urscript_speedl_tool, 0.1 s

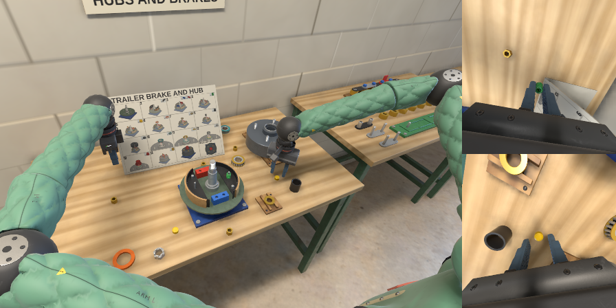R 231 713 726, 0 100 1, -92 0 38, 36. L -378 645 684, 0 100 0, -40 0 92, 15. Base. Camera 757, 4 66 75, 100 -6 0

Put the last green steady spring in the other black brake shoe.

speedl(in_tool([0.000, 0.000, 0.000, 0.00, 0.00, 0.00]), a=5) # right
rq_move(171) # right
speedl(in_tool([-0.173, -0.154, -0.063, 0.00, -0.01, -0.09]), a=5) # left
rq_move(255) # left
set_base([0.000, 0.000, 0.00])
